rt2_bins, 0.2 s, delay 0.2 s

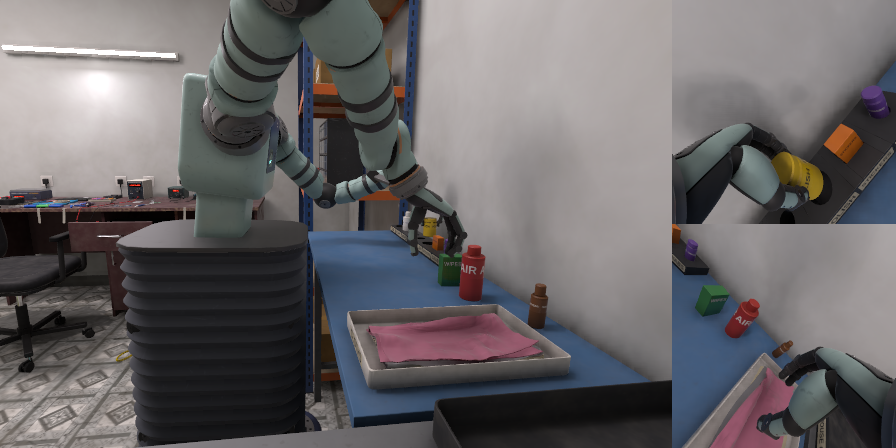R 402 -288 151, 0 0 -100, 100 1 0, 49, tips 12 9 104, 18 70 105, 4 70 105. L 589 236 98, 0 0 -100, -100 4 0, 35, tips 13 -13 104, 18 -61 105, 4 -61 105. Base. Camera 187 -861 308, 8 98 -19, 100 -8 1

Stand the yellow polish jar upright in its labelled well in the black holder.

0 128 128 128 128 128 128 100 128 128 128 128 128 128 128 128 128 128 128 123 128 128 128 189 128 128 128 128 128 128 128 128 128 128 128 128
